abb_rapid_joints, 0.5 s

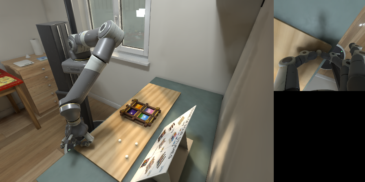R joints 30 70 -46 113 72 50 32, 218 -435 32, 0 0 -100, -100 -4 0, 9, tips 0 -19 159, 30 102 173, 0 14 161, -30 105 172. Torso joints 885. Base. Camera 622 -885 729, -15 83 -54, 98 19 1
MoveAbsJ [29.7,70.2,-45.9,112.9,71.9,49.8,32.3], vmax, fine, tool0;
g_MoveTo 9.3;
Set_thumb [0.0,-18.8,158.6];
Set_index [30.3,102.0,173.2];
Set_middle [0.0,13.8,160.7];
Set_ring [-30.3,105.0,172.1];
Set_torso [884.8];
Set_base [0.0,0.0,0.0];

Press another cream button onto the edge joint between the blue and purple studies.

MoveAbsJ [24.7,63.3,-50.9,117.5,65.0,52.4,35.0], vmax, fine, tool0;
g_MoveTo 0.0;
Set_thumb [0.0,-2.3,148.2];
Set_index [30.3,96.0,175.7];
Set_middle [0.0,-11.3,144.2];
Set_ring [-30.3,102.9,172.8];
